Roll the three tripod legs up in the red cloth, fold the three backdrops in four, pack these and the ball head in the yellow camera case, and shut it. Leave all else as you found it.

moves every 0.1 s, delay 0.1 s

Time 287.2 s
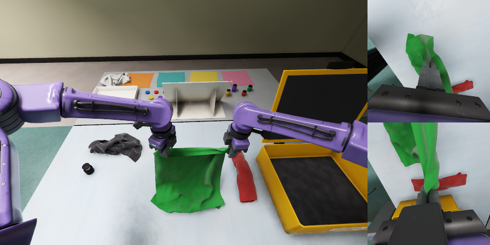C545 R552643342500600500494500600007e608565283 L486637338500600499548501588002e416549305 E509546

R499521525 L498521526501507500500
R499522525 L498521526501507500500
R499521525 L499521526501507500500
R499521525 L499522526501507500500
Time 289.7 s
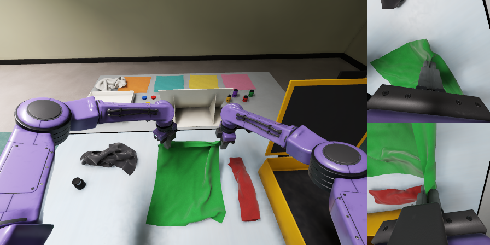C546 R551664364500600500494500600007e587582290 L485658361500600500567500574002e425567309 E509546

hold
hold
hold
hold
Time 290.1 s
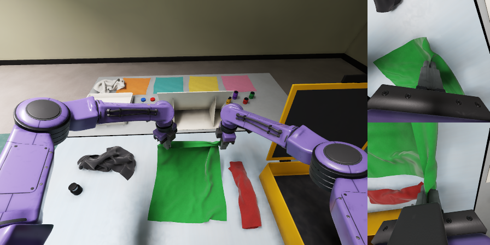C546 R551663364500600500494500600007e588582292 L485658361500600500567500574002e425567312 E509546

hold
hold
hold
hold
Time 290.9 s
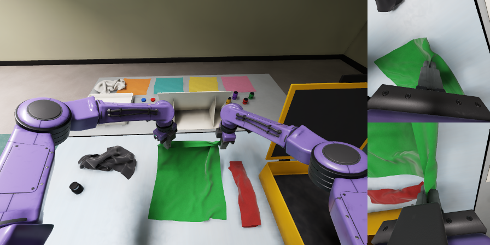C545 R551663365500600500494500600007e588582294 L485657362500600500567500574002e426567314 E509546

E497514
L500499499 E492537
E489556
E488558
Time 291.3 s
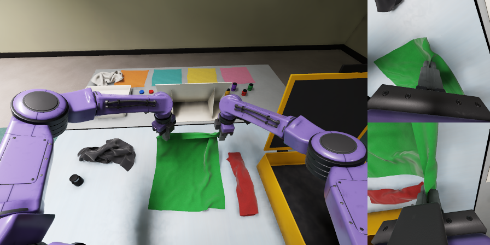C550 R549661367500600500493500600007e586581296 L483656363500600500566500576002e425566313 E508550

E492541
R500500500
hold
hold
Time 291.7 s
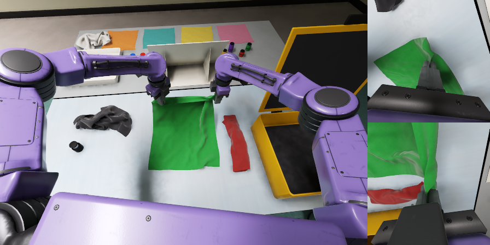C559 R544658370500600500490500599007e584578301 L478653364500600500563500578002e422563312 E506560

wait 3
R500498498 L499498498500502500500
R499496495501500500500 L498496496500504500500
R499492491502501500500 L497492491500508500500
R498490486502501500500 L496489487500512500500
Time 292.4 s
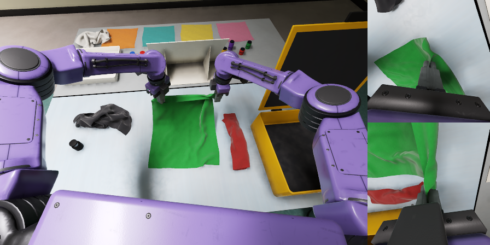C560 R544658370500600501490499599007e585577301 L478652364500600500564500577002e421562312 E506560

R498488482503501500500 L495487482500516500500
R497488478503501501500 L494487479500519500500
R497489476504502501500 L493488477500520501500
R498491475504502501500 L493491476499521501500
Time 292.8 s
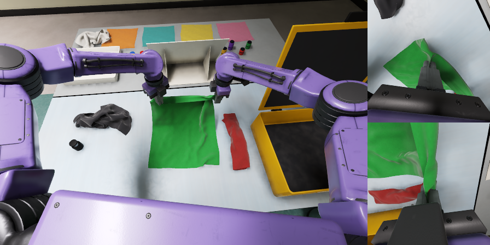C560 R543654365500600504490496599007e591572300 L477649359500600501575499566002e417559310 E506560

R498494474504502500500e521490490 L494494476499520501500e482498491
R498498474504502500500 L494497475499519500500
R498501474505501500500 L495501474500516500500
R497504473506501501500 L495504473500514500500
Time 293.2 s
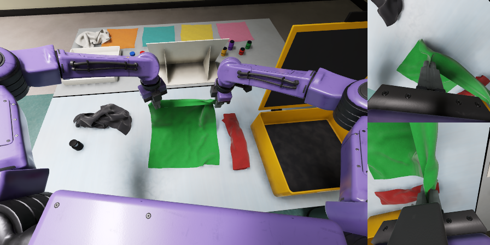C560 R542652357499600509493491599007e598568296 L475646351500600500588500547002e411558308 E506560

R497508472507500501500 L496508472500513500500
R497511471508501501500 L496511472500513500500
R497515471508501501500e515502491 L496514471500513501500
R497516471508501501500e514505492 L496516471499512501500e489508495
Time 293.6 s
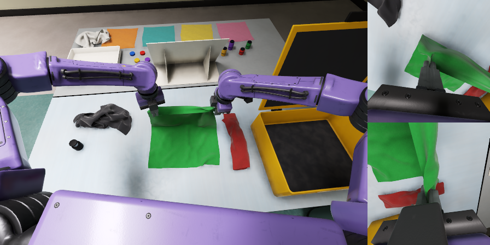C560 R541654348498599517494483598007e603566293 L473648343500600501595499533002e406558305 E506560

R498518471508500501500 L497518471499512500500
R498519471508500501500 L497519472499512500500
R498519472508500501500 L497519472500512500500
R498518473508501501500 L498518473500510500500
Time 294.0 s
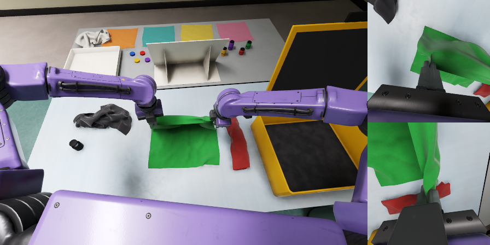C560 R540660339498597525495475597007e608568291 L472654333500600500598500519002e403561304 E506560

R498518474508501501500 L498519473500507500500
R499519475508501501500e507516495 L498519474500505500500e497505499
R498520476508500501500 L498521475e496510499
R499521476508500501500 L498522475500503500500e496513499
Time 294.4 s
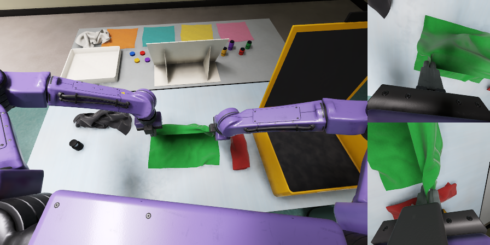C560 R539666330497594534496466594007e610571289 L472660325500600500600500510002e402563303 E506560

R499522476509500501500 L498523476
R499522477509501501500 L498523477500502500500
R499522478509501502500 L498524477500502501500
R499522479508501502500 L499525477500502501500
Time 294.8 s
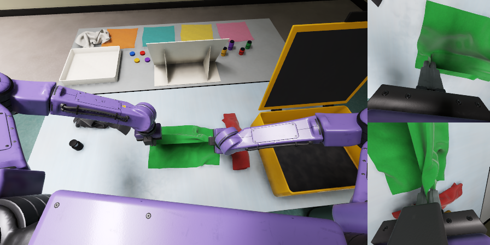C560 R539673323496590542496457590007e611578288 L471667317500600500600500507002e401567303 E506560

R500522480508500502500 L499526478500502500500
R500521480509500501500 L499526480500502500500
R500520481509500501500 L500526481e504519502
R500520482509500501500 L500526481500502500500
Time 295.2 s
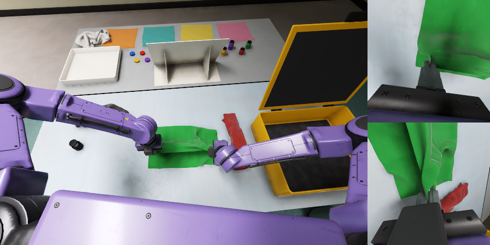C560 R539680316494586550498449586007e611586286 L471675310500600500600500505002e403571304 E506560

R500519484508500501500 L500526483
R500517487508500501500 L500523485
R501513490506500500500 L500518489
R501509494 L500513493
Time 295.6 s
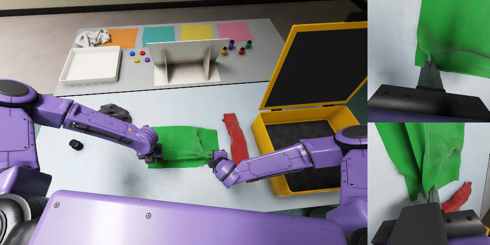C560 R538686311494581558499442581007e611594284 L471684304500600500600500504002e404577305 E506560

R501505497502500500500
hold
hold
hold
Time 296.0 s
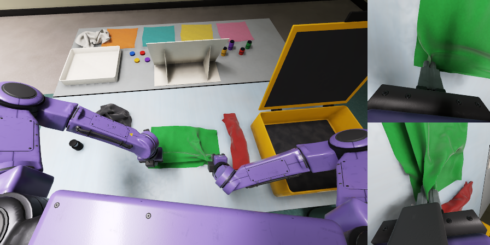C560 R539688309494579561499439579007e610596283 L471687302500600500600500504002e405579306 E506560

R501501500 L499503498
R501502500 L499506496
R501503500 L499510494
R501504500 L499510494
hold
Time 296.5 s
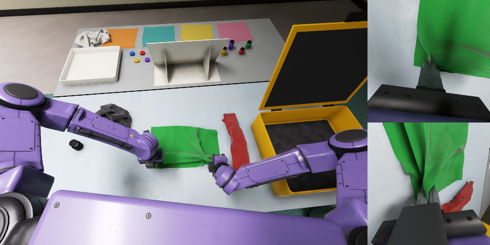C560 R539689309493579561499439579007e610597283 L471688301500600500600500504002e406580306 E506560

L499504498
hold
hold
hold
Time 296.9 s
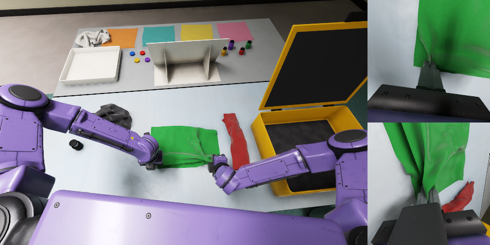C560 R539690309493579561499439579007e610597283 L471690300500600500600500504002e406582306 E506560

hold
L499501500
L499502500
L499503500
L499503501
L499503500
L499503500
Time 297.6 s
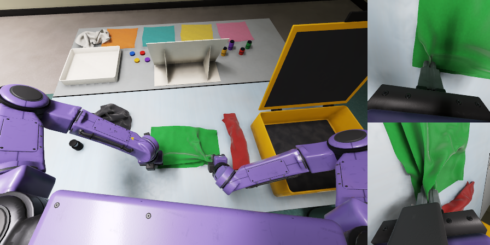C560 R539690309493579561499439579007e610597283 L471691300500600500600500504002e407582306 E506560

L499503500
L499503500
L499503500
L499503500
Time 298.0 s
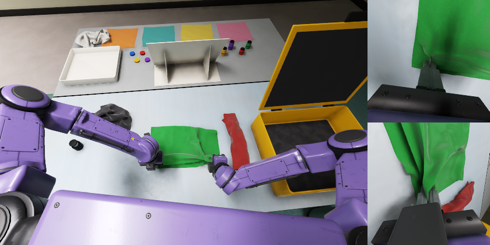C560 R539690309493579561499439579007e610597283 L471692300500600500600500504002e407582306 E506560

L499503500
L499503500e499503499
L499503500e499503499
L499503500e500504499
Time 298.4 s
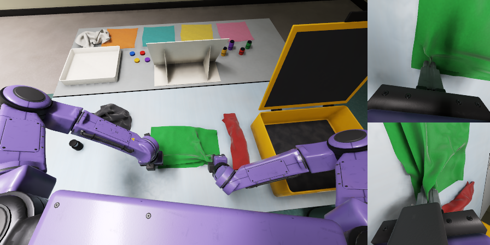C560 R539690309493579561499439579007e610597283 L471693300501600500600499504002e407583306 E506560

L499503500
R500500500 L500500500
hold
hold
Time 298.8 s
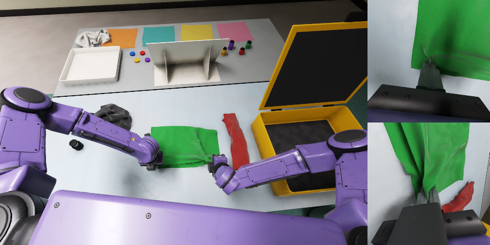C560 R539690309493579561499439579007e610597284 L471693301500600500600500504002e407584306 E506560

L499500500
hold
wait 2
R501499500500500500506 L498501500500500500510
R502499500500500500509 L497500500500500500512
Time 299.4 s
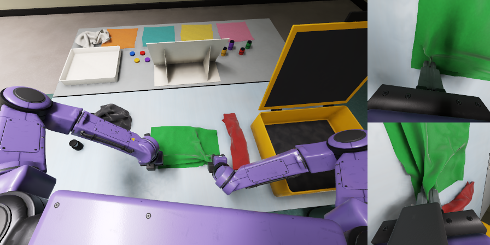C560 R539690309493579561499439579007e610597283 L471693300500600500600500504004e407584306 E506560

R502499500 L497500500
R502499501500500500510 L497500500500500500507
R502499501 L497500500
R502499501 L497500500500500501508
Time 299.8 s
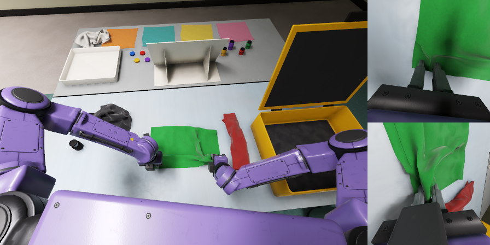C560 R539689309493579561499439579017e610597283 L470693300500600500600500504021e406583305 E506560

R502500500 L497500500
R502500500 L497500500500500500507
R502499500 L497500500
R502499501 L497500500500500500507
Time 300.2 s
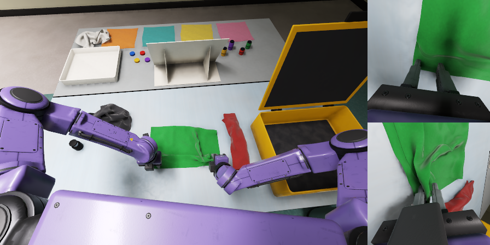C560 R540689309493579561499439579017e611596283 L469693300500600500600500504036e406583305 E506560

R502499501 L497500499
R502499500500500500504 L497500499500500500507
R502499500 L497500499
R502499500 L497500500500500500508
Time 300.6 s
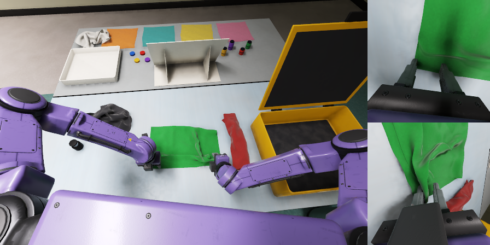C560 R541689309493579561499439579021e611596283 L468693300500600500600500504050e405583305 E506560

R502499500 L497500500
R502499500 L497500500
hold
R501500500500500500503
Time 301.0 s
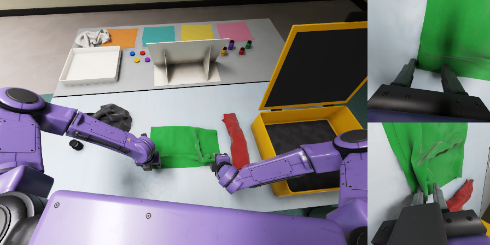C560 R541689309493579561499439579021e612595283 L467693300500600500600500504058e404583304 E506560

hold
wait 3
R501500500
R504500501
R508499501 L499500499
